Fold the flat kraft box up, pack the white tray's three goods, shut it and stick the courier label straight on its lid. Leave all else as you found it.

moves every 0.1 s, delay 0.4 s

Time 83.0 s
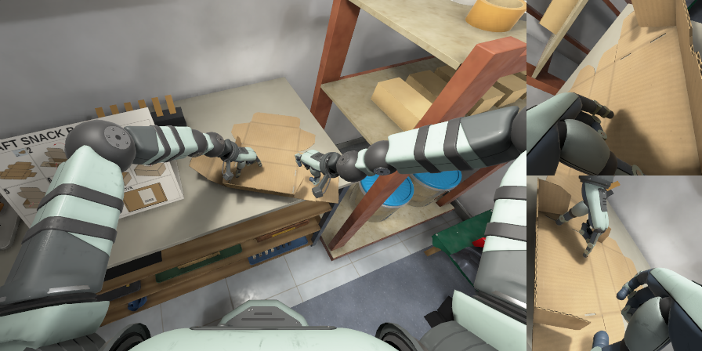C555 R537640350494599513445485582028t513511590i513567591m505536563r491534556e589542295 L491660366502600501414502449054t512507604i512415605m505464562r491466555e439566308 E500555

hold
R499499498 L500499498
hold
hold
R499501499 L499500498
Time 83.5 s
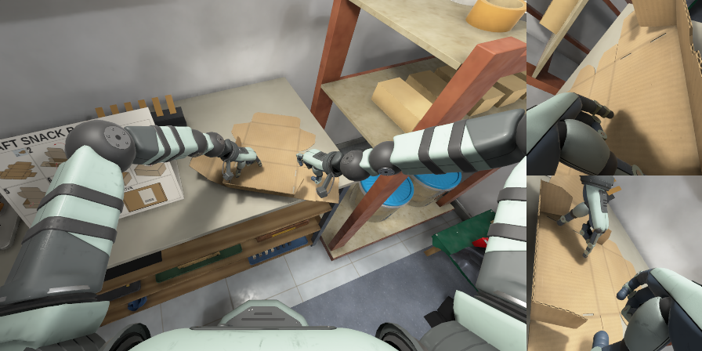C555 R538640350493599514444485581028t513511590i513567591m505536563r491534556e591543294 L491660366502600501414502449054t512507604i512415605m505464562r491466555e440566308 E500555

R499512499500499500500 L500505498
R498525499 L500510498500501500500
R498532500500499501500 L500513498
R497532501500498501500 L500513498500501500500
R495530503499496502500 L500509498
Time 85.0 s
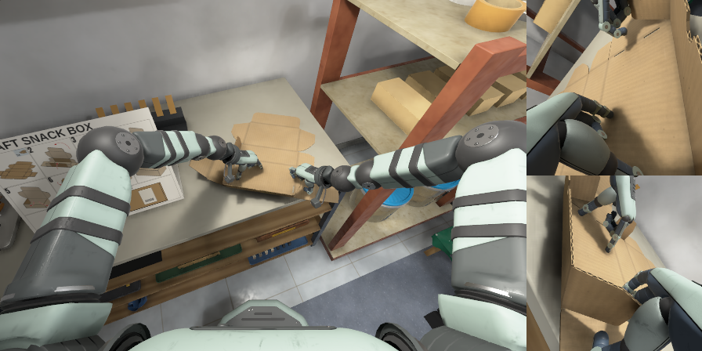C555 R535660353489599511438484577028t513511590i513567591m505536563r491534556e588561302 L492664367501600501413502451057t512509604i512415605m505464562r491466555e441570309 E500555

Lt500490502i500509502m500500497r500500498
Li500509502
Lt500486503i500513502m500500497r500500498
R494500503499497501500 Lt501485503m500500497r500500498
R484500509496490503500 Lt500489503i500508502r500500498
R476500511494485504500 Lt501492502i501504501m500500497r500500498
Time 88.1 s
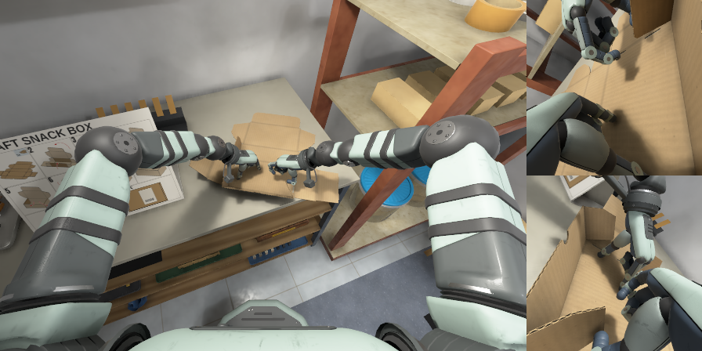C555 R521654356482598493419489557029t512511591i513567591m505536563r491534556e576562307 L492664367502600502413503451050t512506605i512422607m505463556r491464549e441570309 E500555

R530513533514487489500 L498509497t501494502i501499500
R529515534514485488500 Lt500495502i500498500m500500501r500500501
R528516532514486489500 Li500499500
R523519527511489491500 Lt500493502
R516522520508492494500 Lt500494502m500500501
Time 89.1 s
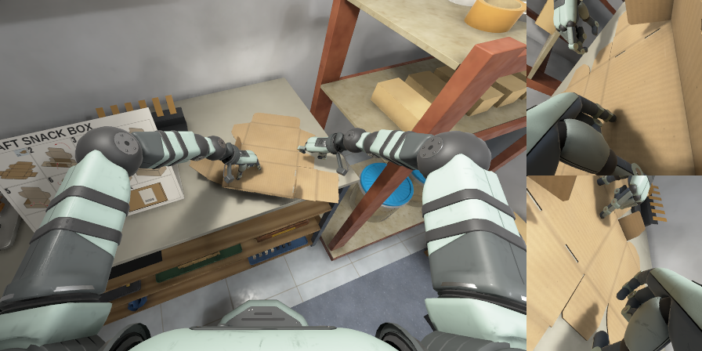C555 R549658382503594534406491533029t512511591i513567591m505536563r491534556e579570306 L492664367502600502413503451052t512507604i512422607m505463554r491464548e441570309 E500555

Lt501491502i501503501r500499498
R499504499500500500500t501500500
Rt502500500 Lt501493502m500500498
R498504499 Lt500494501i500501500m500500499
R495504500500499502500 Lt500495501i501500500
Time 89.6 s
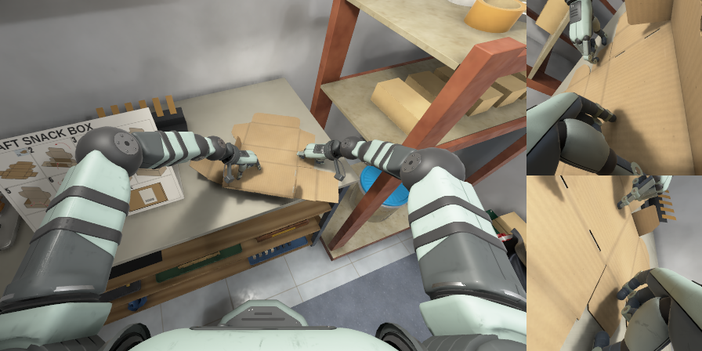C555 R549665383504594535406492532028t512511590i513567591m505536563r491534556e577580307 L492664367502600502413503451051t512506605i512422607m505463556r491464549e441570310 E500555

R491504500501499503500 Lt501494501i501501500m500500501r500500501
R489503500501499504500t502499500 Lt501491502i501503500
R488503500501498504500 Lt501492502i501501500r500500499
R491502500t503500500 Lt501494502i500499500r500500499
R492501499500499503500t503501500 Lt501495501i500497499m500500501r500501500
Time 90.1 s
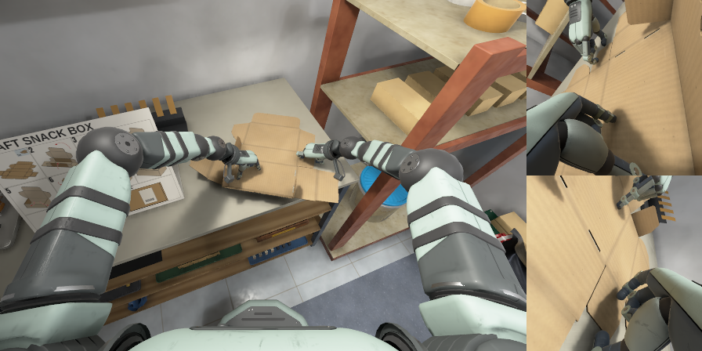C555 R548665384503593536406491532028t512511590i513567591m505536563r491534556e577580307 L492664367502600502413503451051t512507604i512422607m505463553r491464548e441570310 E500555

R493500499500499504500t503502500 Lt501496501i501496499m500500502r500501502
R494497498501498505500t503503500 Lt501494502i501499500
R494491498503496509500
R493484498505495514500t503504499 Lt501494502
R492480497506494516500t502505498 Lt500492502i500501500
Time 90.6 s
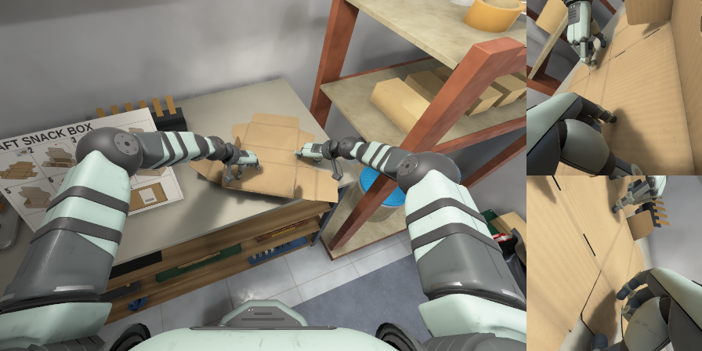C555 R546665385499593537405487530031t512509591i513567591m505536563r491534556e576582307 L491664367502600502413503451052t512507604i512423607m505463554r491464547e440570310 E500555

R490479497506494517500t502506498 Lt501489502i501504500m500500499r500499499
R487481498505494516500t503506497 Lm500500498r500499498
R486484499504495514500t503505498 Lt501491502i501503501
R484487499504495512500 Lt501493502i501501501m500500498
R482490500503497509500t502501499 Lt501495501i501499500m501500500
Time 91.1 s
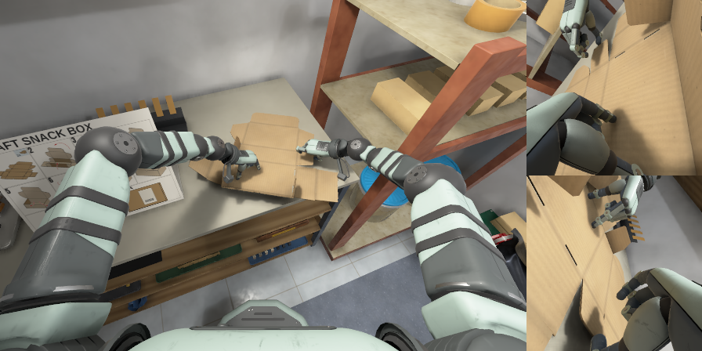C555 R544658384478587543408466521031t512509592i513567591m505536563r491534556e581587304 L491664367502600502413503450052t512507604i512423607m505463556r491465549e440570309 E500555

R480493504500500501500 Lt501496501i501497499m500500501r500501502
R476498506497503493500t500499500 Lt500496501m500500503
R476504506495505487500t499498500 Lt500496501r500501503
R480509504494506484500t499497500 Lt500497501i500495499m500501503
R483510503494507483500t498497500 Lr500501502
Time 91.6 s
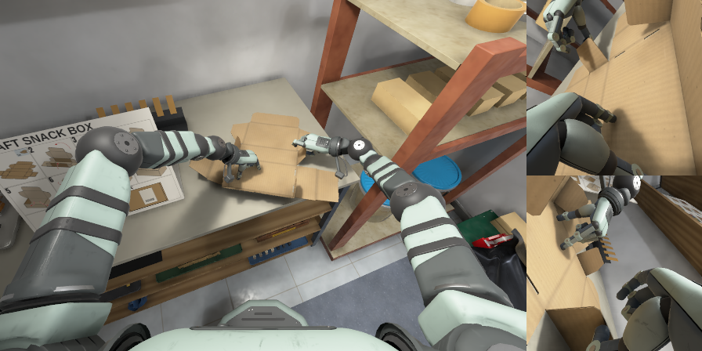C555 R537650384457578546416447511025t515515589i513567591m505536563r491534556e579598301 L492664367502600502413502451052t513507604i512423607m506463554r491464547e441570309 E500555

R485511504494507482500t499497500 Lm500501502
R484514504494506482500t499497500 Lt501496501i501497499
R483517504494506483500t499498500 Lt501494501i501500500
R484519503495505488500t499498500 Li501501500m500499499r500499499
R488517502497503493500 Lt501495501i501500500m500499498
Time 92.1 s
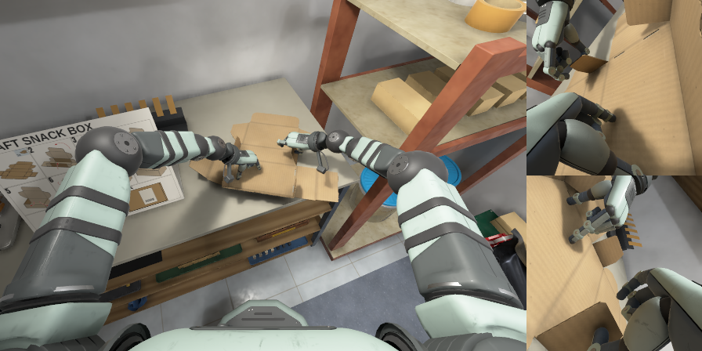C555 R528654387480589542408468522026t514513590i513567591m505536563r491534556e573582307 L492664367502600502413503451052t512507604i512421607m506463557r491465551e441570309 E500555

R494511500 Lt501496501i501498500
Lt500497501m500500501r500500501
Li500497499
R502499499t500501500 Lt500498501r500501502
R510489498499501497500 Li501496499m500500502
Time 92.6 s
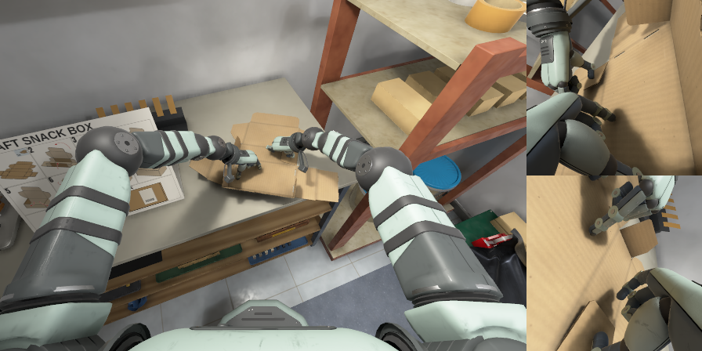C555 R521663389507594534406495533029t512510591i513567591m505536563r491534556e558582309 L492664367502600502413502451053t512508604i512420606m506463557r491465551e441570309 E500555

R519477497499502495500t501501500 Lr500501502
R522470496500501498500 Lt501495501i501498499
R523471495500499501500 Lt501491502i501503500m500500499r500499500
R526472495500499503500e528477496 Lt501489503i501505501m500500497r500500498
R529474495501499503500e530480494 Lt501491502i501502500
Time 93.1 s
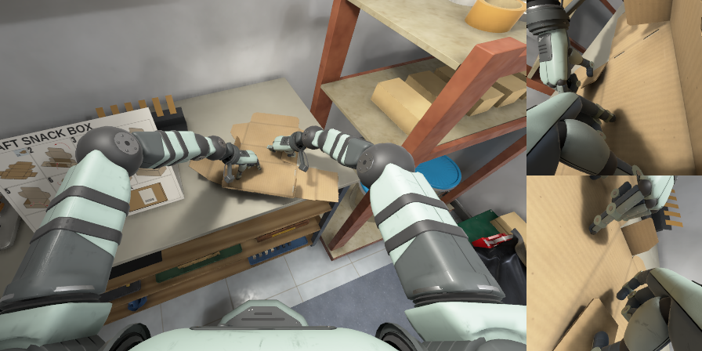C555 R523660389510594533406498534029t512511591i513567591m505536563r491534556e558580309 L492664367502600502413502451053t512508604i512421607m506463559r491466552e441570309 E500555

R537480493501499503500e530485493 Lt500493502i500499500m500500497r500500498
R541488492501499502500 Lt500493502i501500500r500499498
R529495494500499501500 Lt501488503i501506501
Lt501486503i501509501m500500498r500499498
Lr500499498
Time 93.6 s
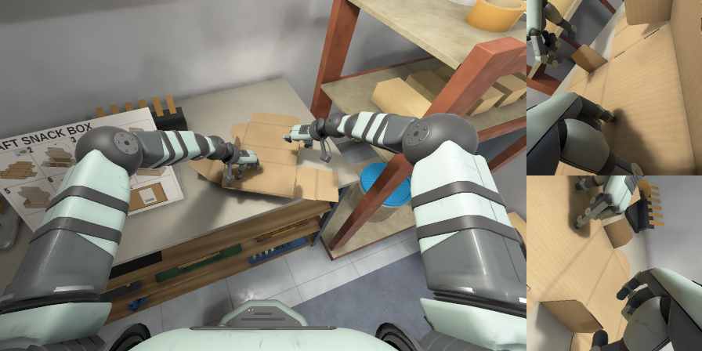C555 R535647386508594534406496534028t513511591i513567591m505536563r491534556e570562308 L492664367502600502413502451052t512507604i512422607m506463557r491466552e441570309 E500555

Lt501488502i501507501
Lt501489502i501506501m500499498r500499498
R500500500 Lt501491502i501504501
R509505493499504501500 Lt501494501i501500500
R523513479498511502500 Lt501496501i501499500m500500502r500501501
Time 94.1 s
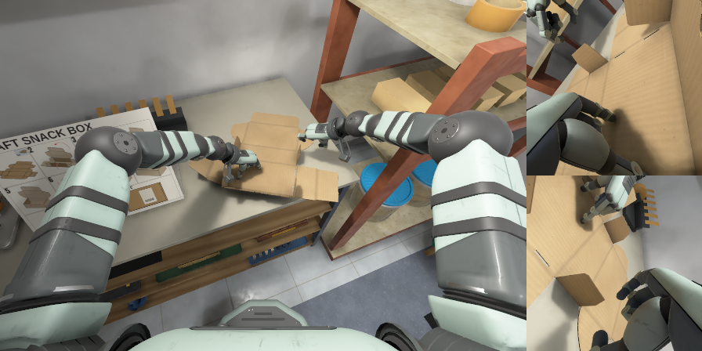C555 R547643384505594534406494532028t513511591i513567591m505536563r491534556e578559306 L492663367502600502413503451051t512506604i512421607m506463554r491464549e441570309 E500555

R535519469497516502500 Lt500497501i500497500m500501503r500501502
R539521466497518503500 Lt500498500i500497499m500501504r500501503
R536523469497517503500 Li500497499m500501504r500501503
R530525473497515502500 Lt501497501r500501503
R521525481498510501500 Lt501497501m500500502
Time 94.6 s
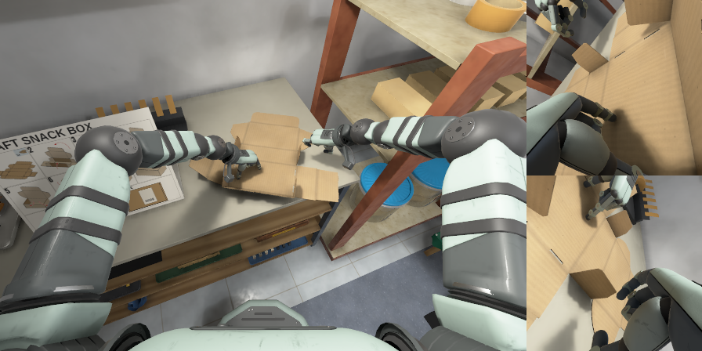C555 R553647378507594532410492542028t513511591i513567591m505536563r491534556e582558304 L492663367502600502413502451052t512507604i513421607m506462554r491464548e441569309 E500555

R510524490499505501500 Lr500500502
R502521496 Lt501498501i501495499m500500501
R496517500501500501500 Lm500500502
R491511501502499502500
R488504501502499502500 Lt501495501i501499500
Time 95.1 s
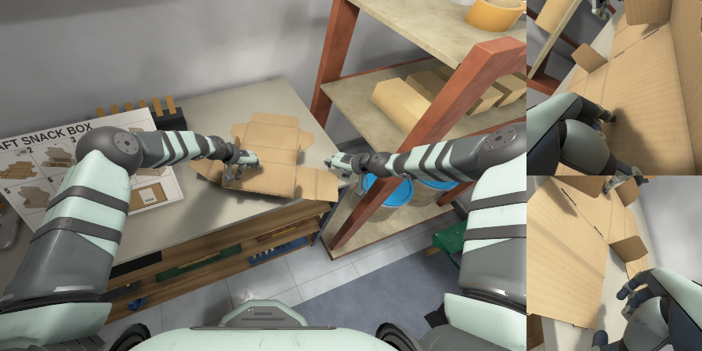C555 R569660365510596526423491564028t513511591i513567591m505536563r491534556e593558299 L491664367502600502413502451053t512508604i512422607m506463558r491466552e441570309 E500555

R489499500504498505500 Lt501491502i500505501m500500499r500500499
R493492499508496510500 Li500504501m500500497r500500498
R494486499511495514500 Lt501493502i500502500
R495482498513495514500t503502499 Lt501494502i501500500m500500497r500500498
R494480498513495514500t504502499 Lt502495502i501498500m500500499r500500499
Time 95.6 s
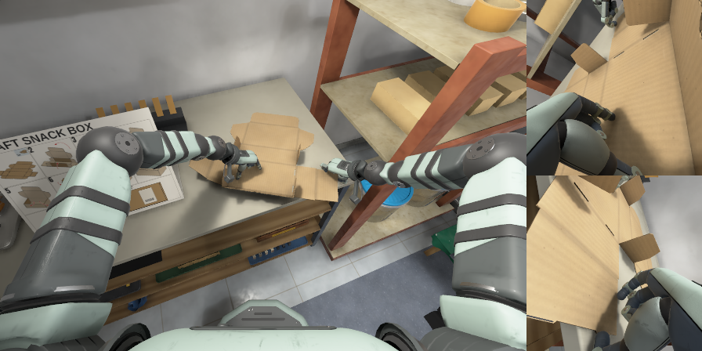C555 R566665365508596528424488563029t511511591i513567591m505536563r491534556e592565301 L491664367501600502413502451054t511508604i512419606m505463560r491465553e441570310 E500555

R493479498512495514500t504503499 Lt502494502i501499500r500500501
R489476499511496513500t504503499 Lt502489503i501505501r500500501
R484471500508497510500e509500493 Lt501484503i501511501m500500499r500499499
R478468502504498506500t504502499 Lt501484503i501512502m500500498
R473467504501499501500t504501499 Lt501483503i501512502r500500498
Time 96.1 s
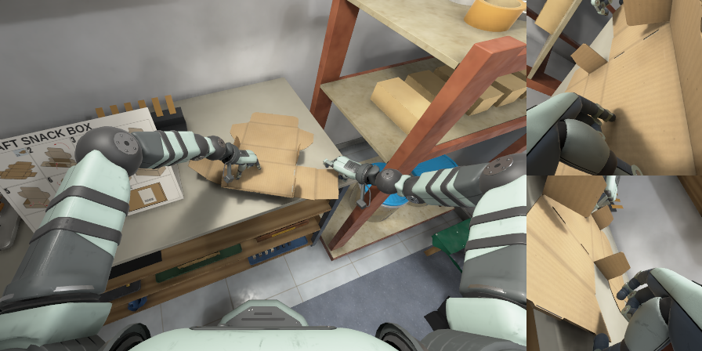C555 R564657365484587546425459552030t511510591i513567591m505536563r491534556e600570295 L491664367502600502413502451054t511508604i512420606m506463557r491465550e440570309 E500555

R471470505499500498500 Lt501485503i501511502m500500498r500499498
R469474505498501498500t502499500 Lt501488502i501507501m500499498
R467477506498501498500t500499500 Lt501490502i500503500r500499498
R465479506t499498500 Lt501492502i500501500
R465484505 Lt501493502i500499500
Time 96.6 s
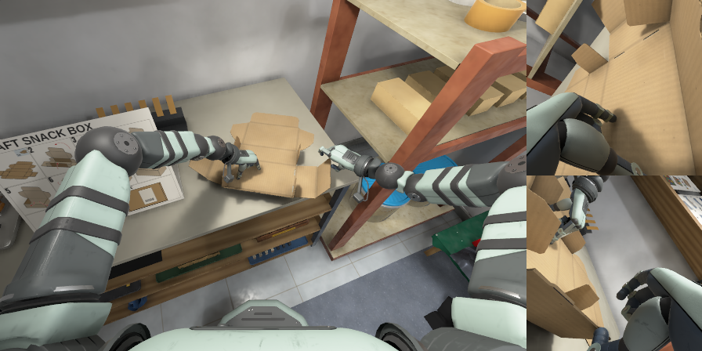C555 R556643366473580553428446544026t514513590i513567591m505536563r491534556e603567293 L491664367502600502413503451050t512506605i512422607m506463555r491465550e440570309 E500555

R466489505t499499500 Lt501494502i500498500
R468493505t499499500 Lm500500501r500501501
R469496505t499499500 Lt501491502i501503500
R486498502t499499500
R515500498499500499500t499499500 Lt501492502i501502500m500500499r500499499
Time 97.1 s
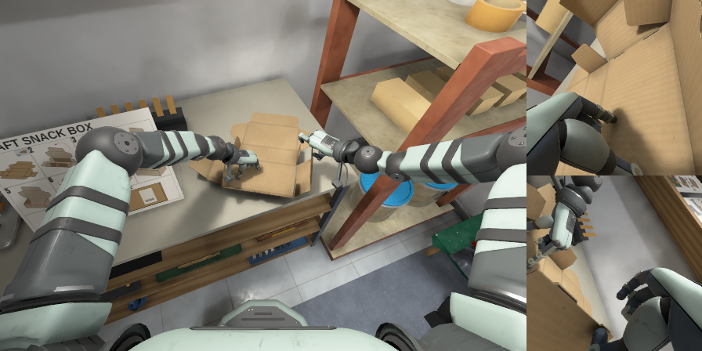C555 R537631369475582552427449546028t515512590i513567591m505536563r491534556e596555297 L492664367502600502413503451051t512506604i512423607m506462553r491464547e441570309 E500555

R540500495496501496500 Lt501494501i500501500m500500499r500499500
R549497494494502493500e521484482 Lt501496501i500499500m500500501r500500501
R539498499492499488500 Lt501497501i500498500m500501502r500501502
R519501508490491484500t500501500 Lt501498501i500497500m500501503r500501503
R500504518490484482500 Li500496499m500501503r500501503
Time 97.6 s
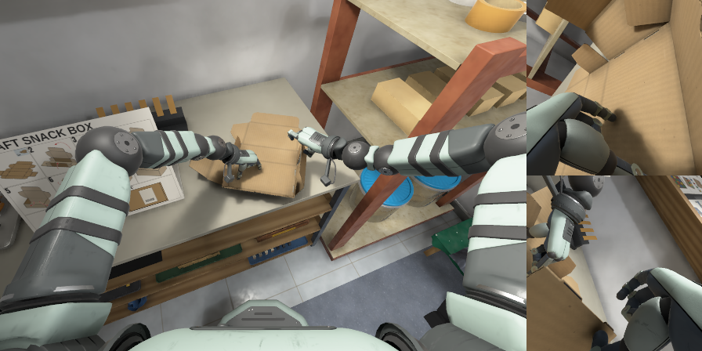C555 R532630370476583551427450547029t513511591i513567591m505536563r491534556e592553299 L492664367502600502413503451052t512506604i513421606m506462554r491464548e441570309 E500555

R488507522491481483500 Li501496499m500500503
R482508522492480484500 Lt502496501i501498500
R480508522493479484500 Lt501495501
R484506517495483487500
R492503508497492494500 Lt501496501
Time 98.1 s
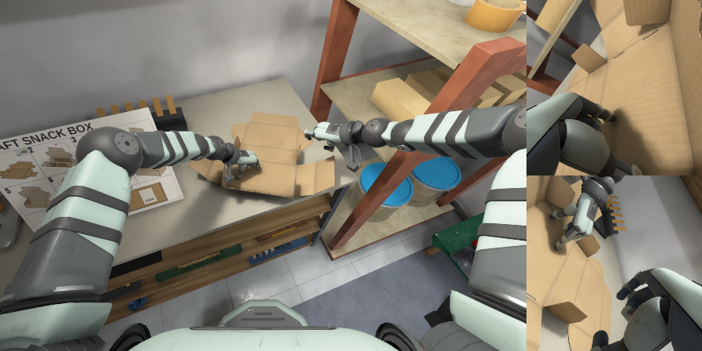C555 R546631373493593535411478541028t513511591i513567591m505536563r491534556e590546297 L492664367502600502413502451052t511507604i512421607m506463557r491465551e441570309 E500555

R498500501 Lt501497501i500497499
hold
Lt501498501i500497499m500500501r500500501
Rt500499501i500501502 Li500497499
Rt501496506i499506508 Lm500500502r500501502
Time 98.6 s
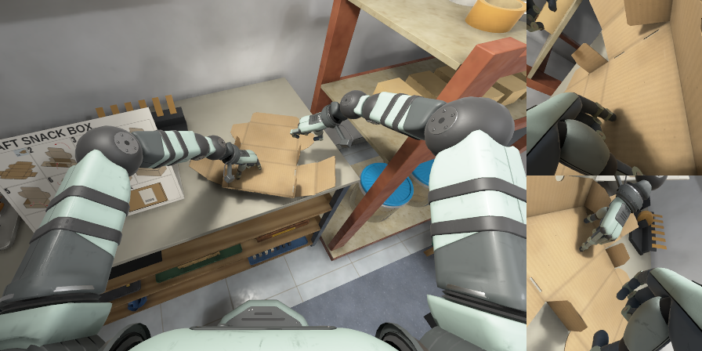C555 R540634380504597525401500517028t513511591i513567591m505536563r491534556e574554306 L492664367502600502413502451053t512507604i513420607m506463558r491465552e441570309 E500555

Rt501489512i499513512
Rt500483512i500517511
Rt499483507i501513505
Rt501489502
Rt500496499i501502499
Rt499498499
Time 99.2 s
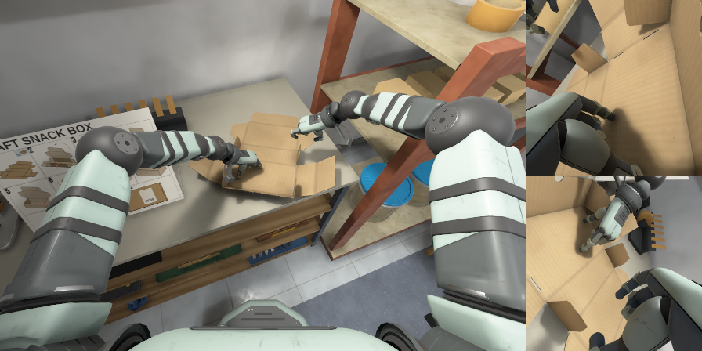C555 R540634380504597525401500517036t514507597i512574599m505536563r491534556e573554306 L492664367502600502413502451054t512508604i512419606m505463560r491466553e441570309 E500555

hold
hold
Rt500499500 Lt501499501i500498500
Li500497500
hold
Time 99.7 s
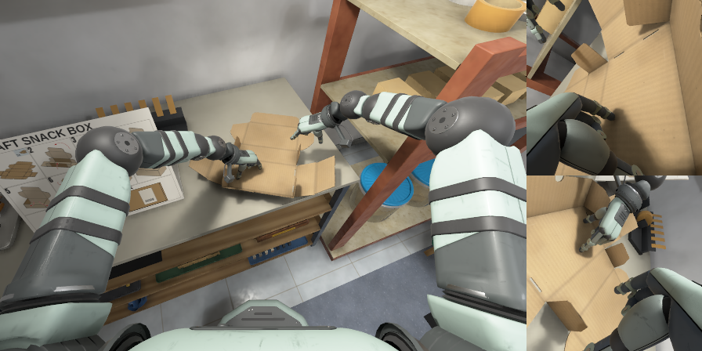C555 R540634380504597525401500517057t514491604i513585605m505536563r491534556e573554306 L492664367502600502413502451054t512507604i512419606m505463560r491466554e441570309 E500555

hold
Lt501493502i500503501
Lt501490502i501506501m500500497r500500498
Lt501492502i501505501
Lt501490502i501507501r500500498
Lt501492502i500504501m500500497r500500498
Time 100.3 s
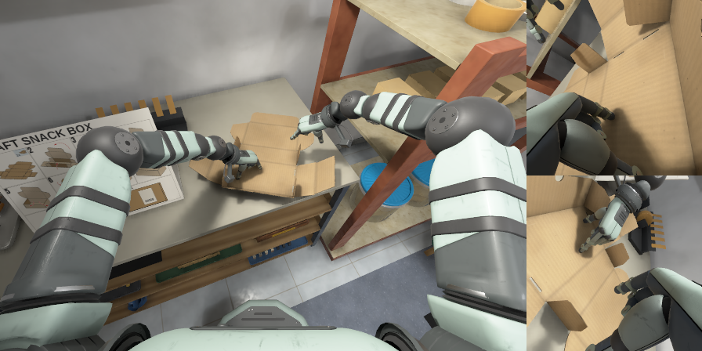C555 R540634380504597525401500517059t513489603i513585605m505536563r491534556e573554306 L492664367501600501413502451055t511508604i512418606m505463560r491466554e441570309 E500555

Lt501494502i500502501r500500498
Lt501496501i500501500r500499498
Lm500500501r500499500
Lt501494502i500502501m500500502
Lt501490502i500505501m500500501r500499500
Lt501492502i500503501m500500499r500499499
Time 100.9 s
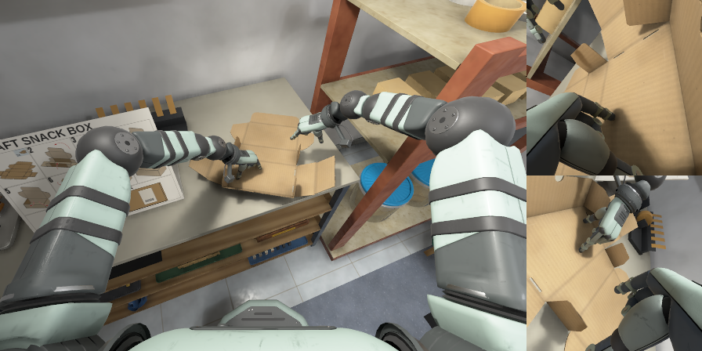C555 R540634380504597525401500517059t513489603i513585605m505536563r491534556e573554306 L492664367501600502413502451054t511508604i512418606m506463556r491466550e441570309 E500555

Lt501490502i501506501m500500498r500499498
Lt501485503i501512502m500500498
Lt501484503i501512502m500500498r500500498
Lt502485503i501508501
Lt501489502i500504500m500499498
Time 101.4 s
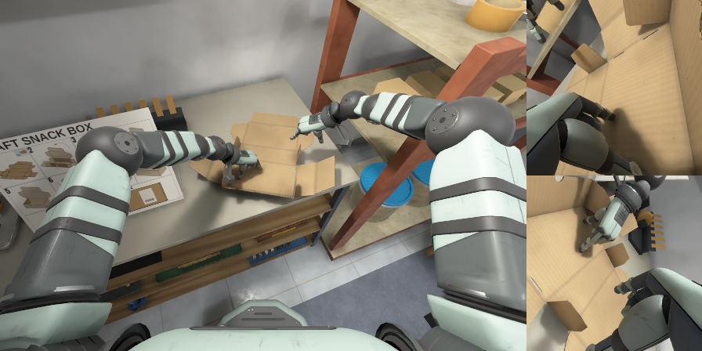C555 R540634380504597525401500517059t513489603i513585605m505536563r491534556e573554306 L492664367502600502413502451053t511507604i512419606m506463556r491465550e441570309 E500555

Lt501491502i500502500r500499499
Lt501493502i500499500
Lt501494502i500498500m500500501r500500501
Lt501495501i500497499
Li501499500m500501502r500501502
Lt501490502i501504501
Lm500500499r500500499
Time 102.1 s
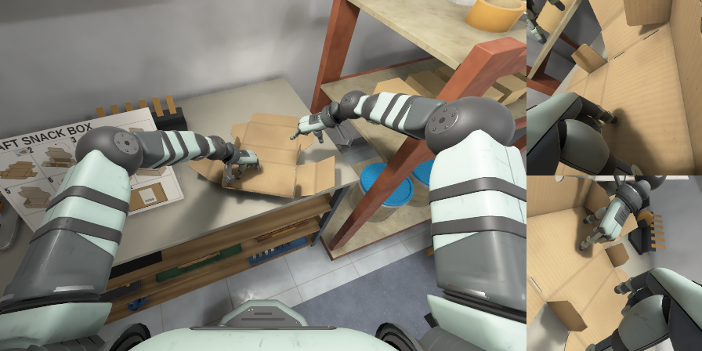C555 R540634380504597525401500517059t513489603i513585605m505536563r491534556e573554306 L492664367502600502413502451051t511507604i512424607m506462553r491464547e441570309 E500555

Lt501492502i500501500
R499501500t500506501i500499500 Lt501495501i500498499m500499500r500500499
R494512504t500509501i500496500 Lt501497501i500497499m500500502r500500501
R487526508t500512501i500493500 Lm500501503r500501503
R488531509t500511500i500493499 Lt501498501i500495499m500501503r500501503
R494526507t500511500i500494499 Lt501497501i500496499m500501503r500501503
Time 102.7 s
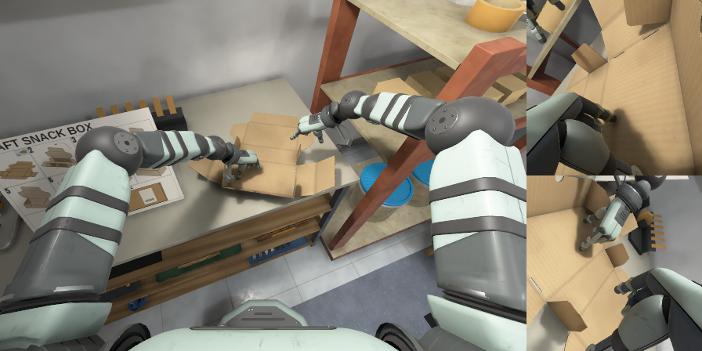C555 R540634380504597525401500517059t513489603i513585605m505536563r491534556e573554306 L492664367502600502413502451052t512507604i512422607m506462554r491464548e441570309 E500555

R498522505t500511500i500494499 Lt501495502i500498500
R500522505t500512500i500492500 Lt501491502i501504501m500500499r500500499
R501522505t500510500i500490500 Lm500500498
R501521505t500503500i500495500 Lt501492502i500502500r500500498
R501514503t500501500i500495500 L498504497t501494502i501500500m500500498r500499498
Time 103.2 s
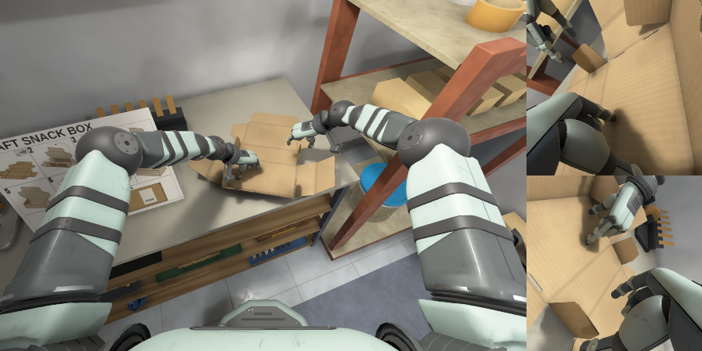C555 R536645384504597525401500517039t513504604i513575606m505536563r491534556e569566309 L492664367502600502413503451052t512507604i512421607m506463557r491465551e441570309 E500555

Rt500499500i500499500 L498497497499499500500t501495502i500499500m500499499r500499499
R500500499t500503499i500494499m500500499r500500499 L502494497
Rt500499500i500499500m500501500 L509492497m500500501r500500501
Rt500500501m500501500 L517494496t500504499i500493498m500501506r500501506
Rt500507499i500493499m500500499 L521498495m500501507r500502506
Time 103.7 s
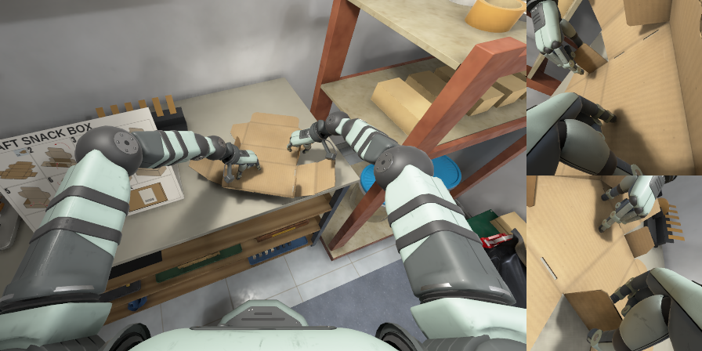C555 R536655387504597525401500517023t513515604i513565606m505536563r491534556e566581308 L492664367502600501413502451050t512506605i512422607m506463556r491465549e441569309 E500555

Rt500501500i499500500m500499500r500500501 L516504495t500504499m500500505r500501505
Rt500501500 L508508498m500499503
R499499497i500503500m500500501 L502511499r500500501
Ri500501500 L500511499m500500501
L498510497i500496499
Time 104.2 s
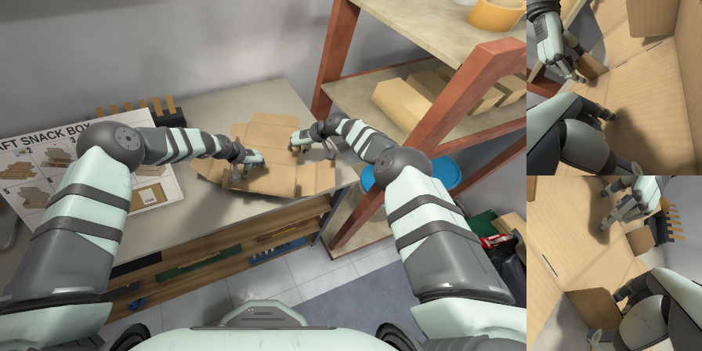C555 R536656387504597525401500517021t513516605i513561605m505537562r491534555e566581308 L498661365502600501413502450051t512505605i513419606m506464560r491466553e444567309 E500555

Li500495499
Li500494498
Lt501497501
Lt501496501i501494498
hold
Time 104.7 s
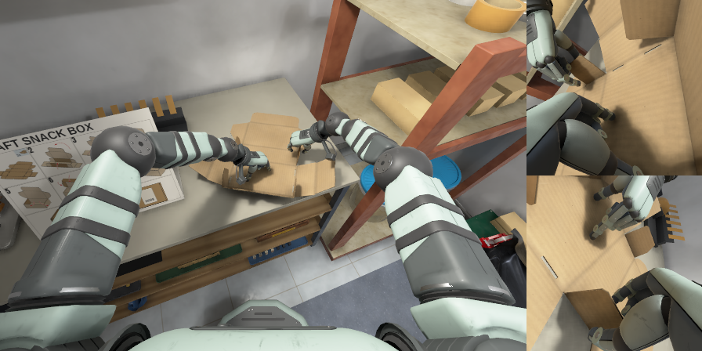C555 R536655387504597526401500517019t513517605i513562605m505536563r491534556e566581309 L500664366502600501413502450055t512509604i512419606m506463563r491466555e446570310 E500555

L498510497i501493498
R499499498 Lt500495501
Li500492497
L497510497t501494502
R500500499 Lt501493502
Lt501492502i500498499
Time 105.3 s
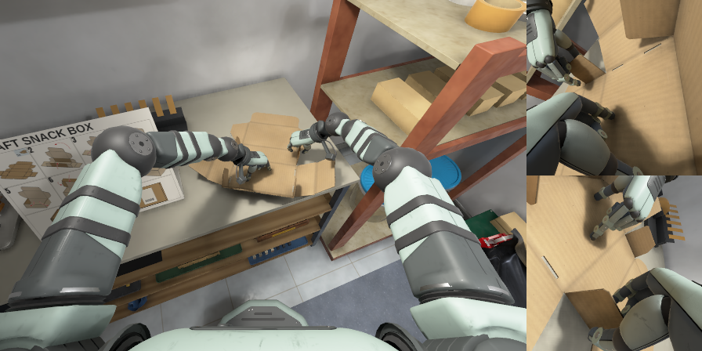C555 R536656387504597526401500517019t513517605i513562605m505536563r491534556e566582309 L500664366501600501414502450056t513509604i513416606m506463563r491466555e447570310 E500555

Rt500504500i500498500 Lt501492502
Rt500506500i500495500 Lt501491502
Li500499499
Rt500505500i500495500 Lt501490502
Rt500504500i500495500 Lt501490503i500500499
Rt500504500i500495500 Li500500499
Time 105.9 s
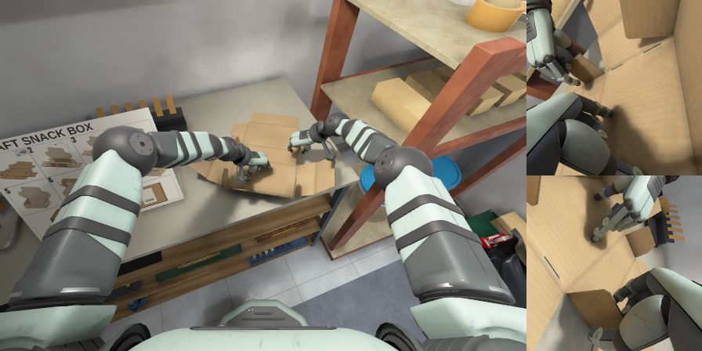C555 R536656387504597526401500517019t513517605i513562605m505536563r491534556e566581309 L500664366501600501413501450058t512509604i513413604m506463563r491466555e447570310 E500555

Rt500505500i500495500 L499500500500500500500t501489503i500500499
Rt500505500i501495500 Li499499499
Rt500505500i501495500 Lt501491502
Rt500505500i501495500 Li499497498
Rt500500499i500495500 Lt500495501i500496498
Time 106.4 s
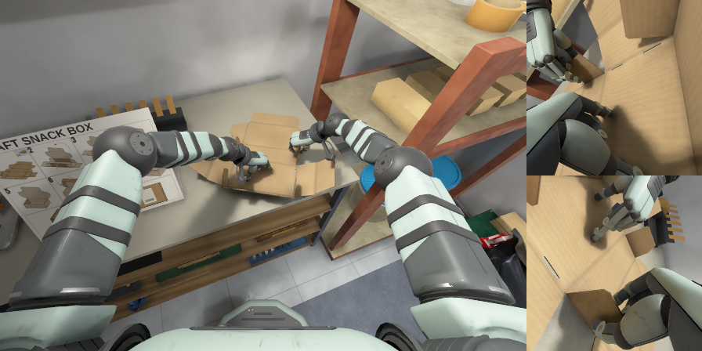C555 R536656387504597526401500517009t513525605i513555605m505536563r491534556e566581309 L500664366501600501413501450058t513509604i513413605m506463563r491466555e447570310 E500555

Rt500499499i500495500 Lt500496501i500496498
Ri500495499 L499507498501500498500t500497500i500495497
R500498497t500510497i501494497m500500499r500500499 L498512497t500498500i500495497
Rt502521493i503485492m500500497r500500497 L497514496500500498500i500497499
Rt504531486i505477485 Lt499496501i500501500
